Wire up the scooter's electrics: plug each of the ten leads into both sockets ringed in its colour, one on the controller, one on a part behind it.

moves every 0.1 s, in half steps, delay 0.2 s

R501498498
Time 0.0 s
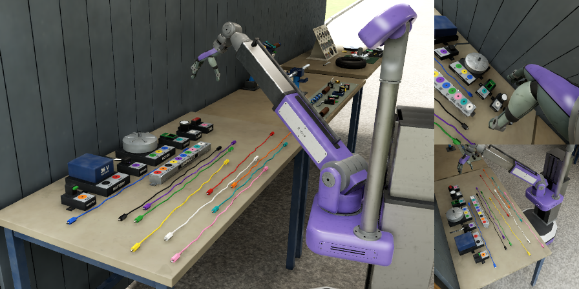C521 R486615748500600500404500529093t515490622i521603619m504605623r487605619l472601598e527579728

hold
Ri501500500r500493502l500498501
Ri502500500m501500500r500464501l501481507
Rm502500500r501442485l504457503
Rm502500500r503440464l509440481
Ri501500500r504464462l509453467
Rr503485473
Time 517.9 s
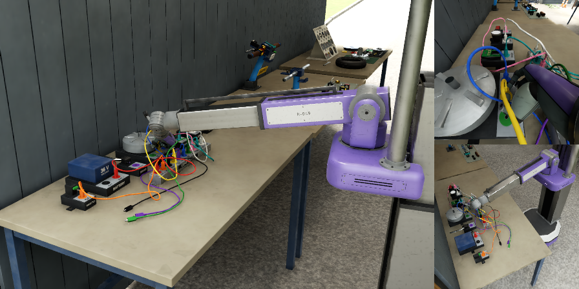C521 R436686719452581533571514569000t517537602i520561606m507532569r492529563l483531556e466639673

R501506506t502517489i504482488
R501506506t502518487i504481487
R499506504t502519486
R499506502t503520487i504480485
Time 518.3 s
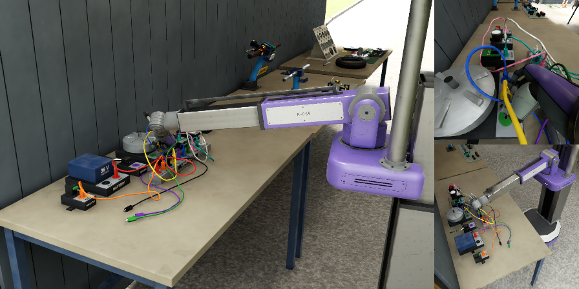C521 R436687719452581533571514569000t517537603i520559604m507533570r492529563l483531556e466639673

hold
hold
R499504502
Rt504523483i505478482
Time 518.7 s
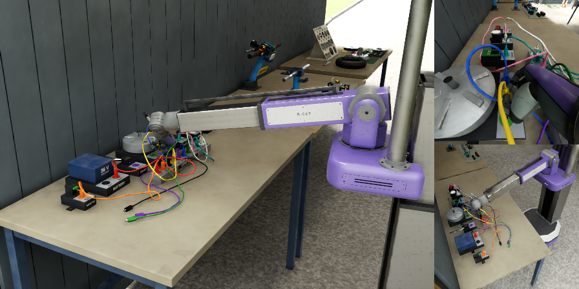C521 R436687719452581533571514569000t517537603i519559603m507533570r492529563l483531556e466639673

R500510500t504526480i506476479
R500514500i506475478
R500518500t504527479
R499520502t504527478
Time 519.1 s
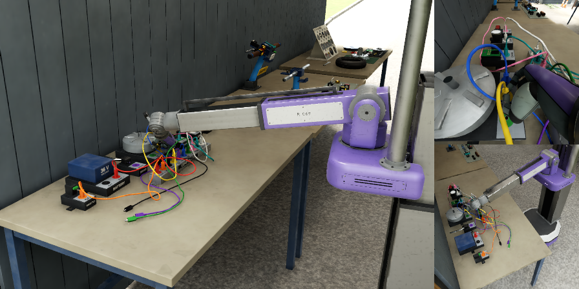C521 R436687719452581533571514569000t518537604i519559603m507533570r492529563l483531556e466640673

R499522502
R499520504t504531472i504480485
R501512506t504525478i501491499
Rt503514490i498500512l500500501
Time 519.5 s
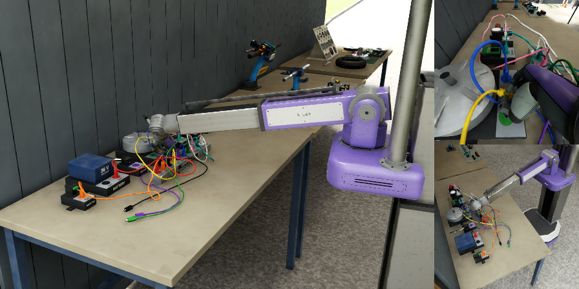C521 R436690718452581532571514569000t519543602i523543590m507533570r492529563l483531556e465642673

Ri499500511
Rt505516487i499497506
Ri500497502
Rl500500501
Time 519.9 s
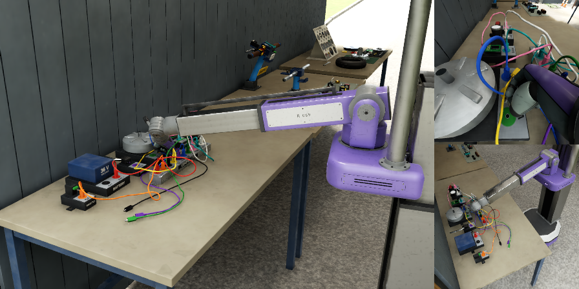C521 R435692719452581533571514569000t517555598i524535587m507533570r492529563l483531556e465644674

Rt507515486i500497500
R502498501
hold
hold
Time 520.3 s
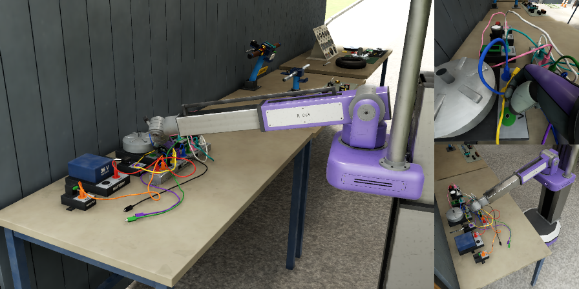C521 R435692719452581533571514569000t516557598i524535589m507533570r492529563l483531556e465643673

hold
hold
hold
hold
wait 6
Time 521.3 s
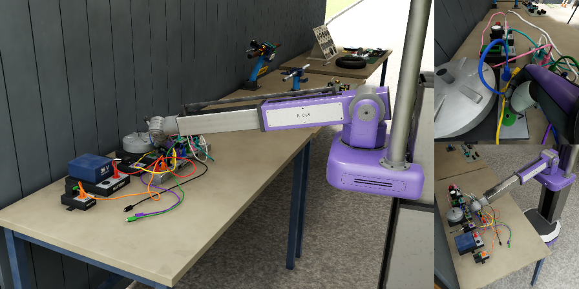C521 R435692719452581533571514569000t516557598i524535589m507533570r492529563l483531556e465643674

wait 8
R503494500t507513485i500498500r499500500l500500501
R503492500t504506493i498506507m500500504r499500503l500501504
R502488501t502485503i495523514m500501505r500501506l501499508
R502488501t501472506i494533516m500500512r500502511l500501509
Rt501471504m499502513
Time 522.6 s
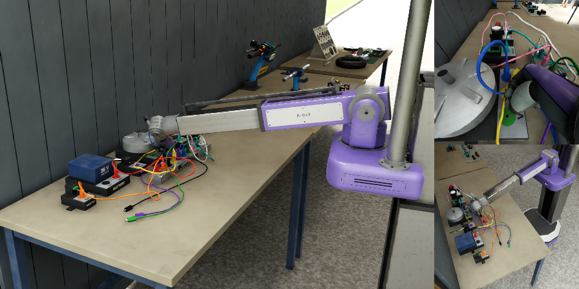C521 R436691719452581533571514569000t516557598i523536589m507533571r492529566l482531558e465643673

R503494500t504478502i495525512r499502506l500501504
Rt502487500i498511503m500503505r499501504l500501506
Rt501492500i499506501
Ri499504502m500501502r500500501l500501502
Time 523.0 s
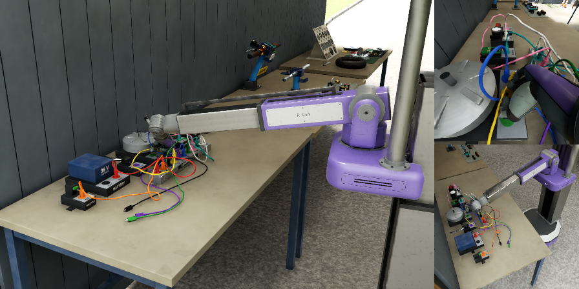C521 R436690719452581533571514569008t517527604i518566604m506535584r491531576l482532567e465642674

R502496501t500499500i500501501l500501501
Rt500506498i501494498m500499498r500499497l501500499
Rt501513496i502488494m500498496r500499496l501499497
Rt502516495i503485492m500498496r500499496l502499496
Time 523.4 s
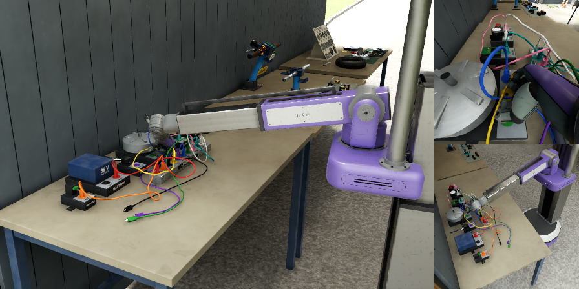C521 R436689719452581533571514569015t517523604i517570605m506536587r491531578l482532570e465641673

R503494500t501510497i502491496m500498496r500499496l502499496
R505486496t500504500i500498501m500498496r500499496l502500496
R508476493t500500502i499501503m500499496r500499496l501499496
R514462488t499493504i498509505m500501503r500501503l500500503
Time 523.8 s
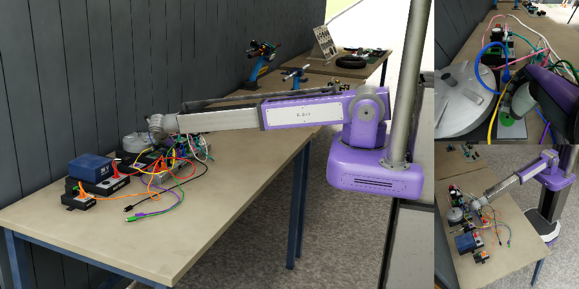C521 R436689719452581533571514569000t518538600i520555599m507534581r491530574l483531565e465641673

R517452485t499490503i498511504m500501505r500502504l499500504
R518448483t499490503i498511503r500502504l499501504
R518448483t500494501m500501503r500501502l499500503
R515458487l499501504
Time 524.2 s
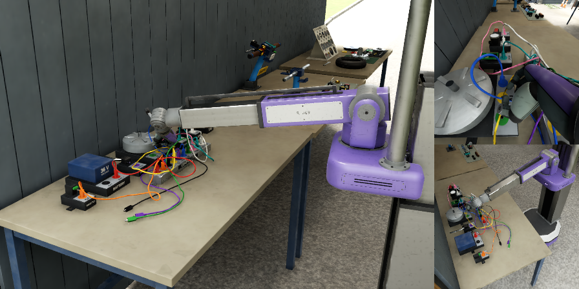C521 R438681717452581533571514569004t517531604i518565604m507534583r491531576l483531566e468635671

R510470490m500501502r500500501
R506482495m500502502l500501502
R504492498
hold
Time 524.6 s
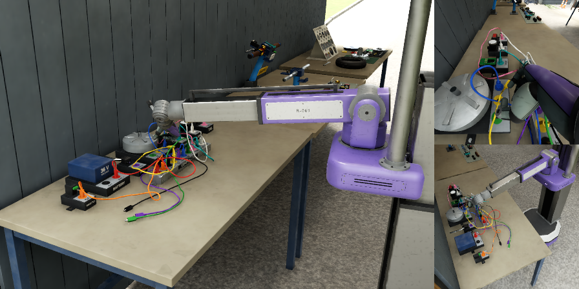C521 R441673714452581533571514569010t518527604i517569605m507535586r491532578l482532570e471628669

hold
R502496501t500501500
R502492501t500504499i501496499m500499498r500499498l501500500
R501486498501496498500t500501500i500499500m499500500r500500499l500501501
R500484497501492496500t500502499i500498499m499500500
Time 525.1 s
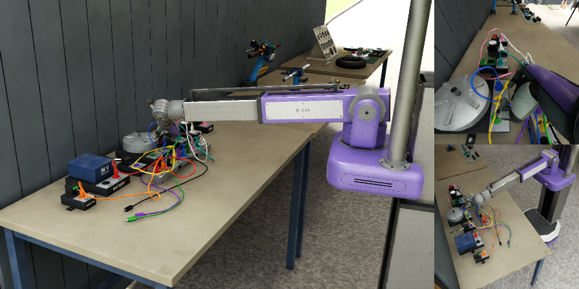C521 R441673714452581533571514569011t518527604i517569605m507537587r491532578l482532570e471627669

R496488495503484490500t500499500i500500501m500500501
R493494492505474484500
R490496490508462476500
R486496489509452469500
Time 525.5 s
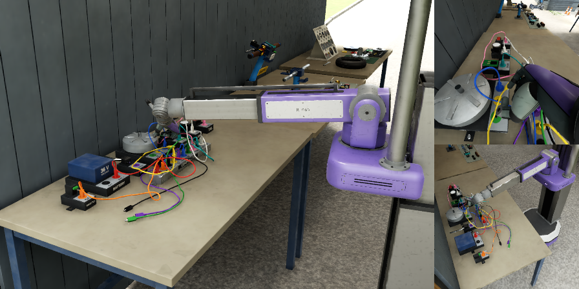C521 R440671713454583530565509575008t518529604i518567605m506536587r491532578l482532570e471625668

R484498485511444463500
R481498483513438460500
R479498481512434459500
R478498483512434459500
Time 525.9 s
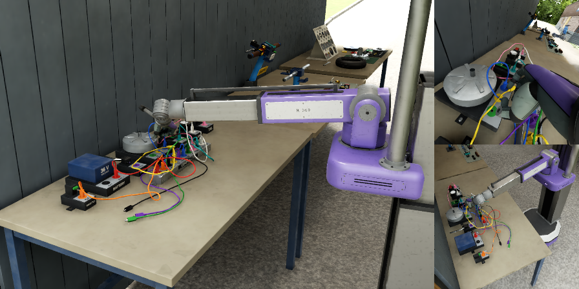C521 R437671710465591522534491593009t518528604i518567606m506536587r491532578l481533570e472626665

R478496483512434459500
R479496481512434459500
R479498481513432457500
R479498481512434459500
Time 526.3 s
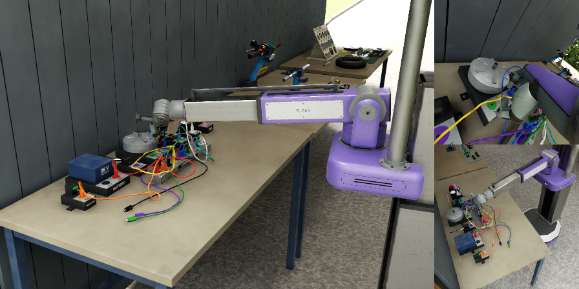C521 R432671706485597519483479596009t518528604i518567606m506536587r491532578l481533570e472626664

R476496482512434459500
R476496482513436460500
R479496484511440463500
R484498485508446466500
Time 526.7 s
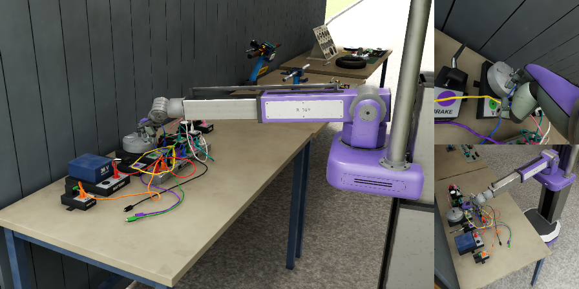C521 R428671702505596526435483575009t518528604i518567606m506536587r491532578l481533570e471624664

R487500487508456473500
R490502490505468481500
R495508494503480487500
R498514499502490494500
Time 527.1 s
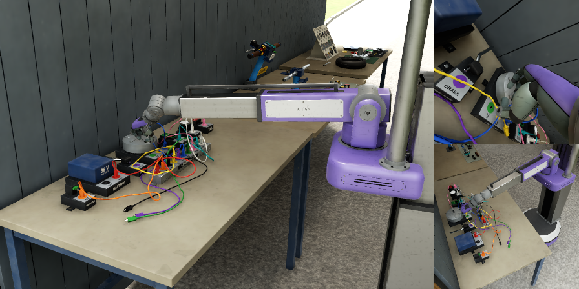C521 R424671699515592537411496546009t518528604i518567606m506536587r491532578l481533570e468622664

R500516500501496498500
R502510501
R503504500
hold
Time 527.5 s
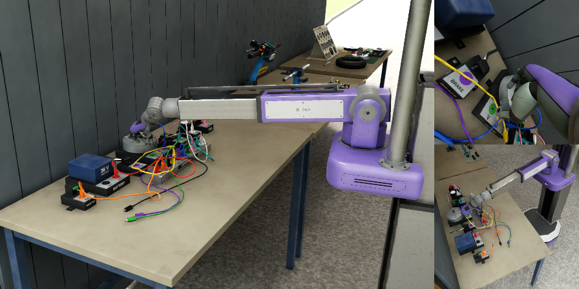C521 R424674699517590539408500539009t518528604i518567606m506536587r491532578l481533570e467624664

hold
hold
R503510502
R504526505
R505540506
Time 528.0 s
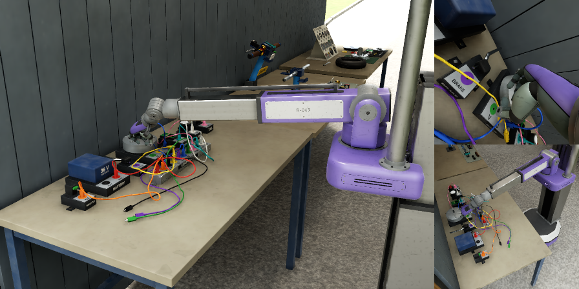C521 R424675699517591539408500540009t518528604i518567606m506536587r491532578l481533570e467625664

R505546506
R505542504
R503534502
R504526501
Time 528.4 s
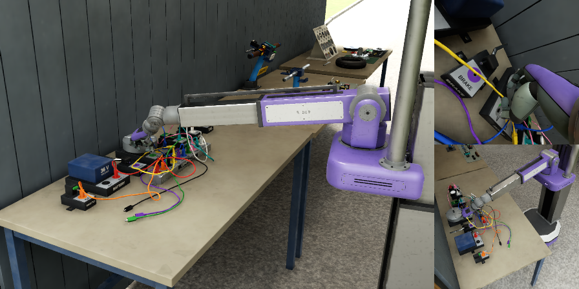C521 R424684700517591539408500540009t518528604i518567606m506536587r491532578l481533570e467631665

R502518501
R503508500
R503502500
hold
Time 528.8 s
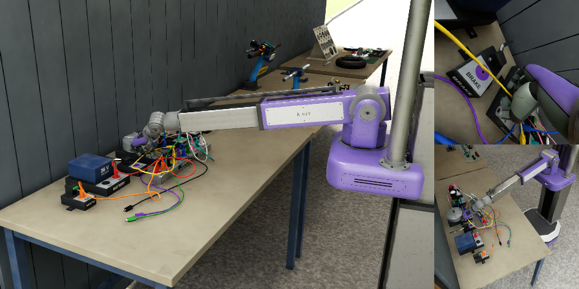C521 R424689700517591539408500540009t518528604i518567606m506536587r491532578l481533570e467637666

hold
Rt500503500i500496499
R502496501t500505500i501495499
Ri501495499
Rt500503500i501495499
Rt500502500i500495499
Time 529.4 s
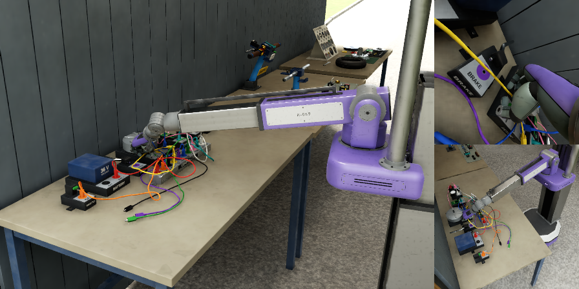C521 R424689700517591539408500540005t518530604i518564605m507536587r491532578l481533570e467637665

Rt500502500i500495499
Rt500503500i501495499
Rt500503500i501495499
Rt500504500i501495499
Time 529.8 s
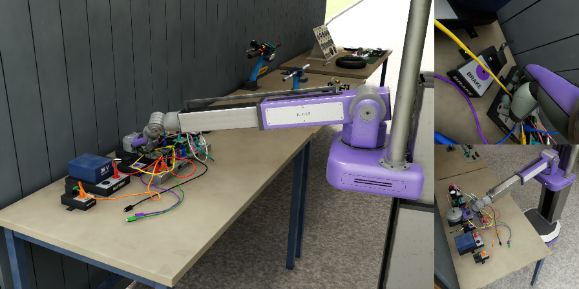C521 R424689700517591539408500540000t518534604i519558604m507536587r491532578l481533570e467637666

Rt500504500i501496499
Rt500504500i501495498
Rt500502499i500499498
Rt500504497i500494495m500500498r500499499l501500499
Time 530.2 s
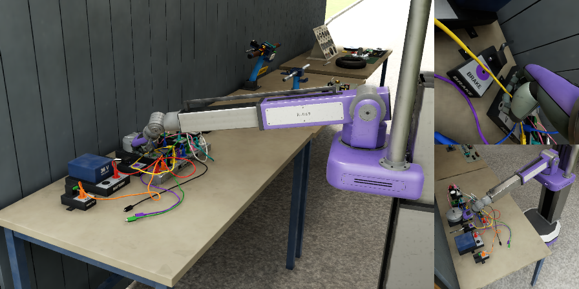C521 R424689700517591539408500540000t518538604i520554604m506536587r491532578l481533570e467637666

Rt501509494i502490492m500498496r500499496l501499496
Rt501512492i503487490m500498496l502499496
Rt501512493m500498496r500499496l502499496
R503494500i503488491m500498496r500499496l502500496
